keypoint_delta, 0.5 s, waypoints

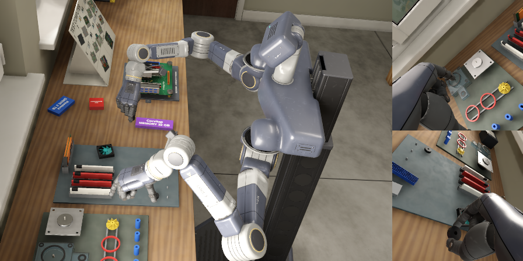R -108 1181 1387, 0 100 -1, -20 -1 -98, 8, tips 15 31 124, 16 63 125, 6 45 63, -10 42 56, -22 42 51. L -61 1043 886, -1 100 -1, 100 1 -8, 72, tips 15 13 123, 15 -106 123, 6 -43 74, -10 -40 66, -21 -39 59. Base. Camera 1293, 7 66 75, 99 -11 0

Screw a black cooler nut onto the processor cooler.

R498502503496500492501500509t500511497i502488496m500500500r500500500l501499500 L500500500505500499496500500t500500500i500499500m500500500r500500500l501500499 B500500500
